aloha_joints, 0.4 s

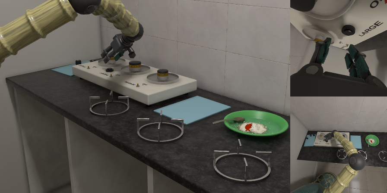R joints 131 40 31 91 3 -50 87, 821 -194 143, 6 78 -63, -100 8 0, 54. Torso joints 536. Base. Camera -443 -1576 597, 69 64 -34, 67 -74 -2
[2.291, 0.701, 0.537, 1.589, 0.057, -0.879, 1.512, 0.48, 0.536, 0.000, 0.000, 0.000]

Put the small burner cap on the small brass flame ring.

[2.244, 0.805, 0.601, 1.652, 0.140, -0.807, 1.448, 0.48, 0.536, 0.000, 0.000, 0.000]
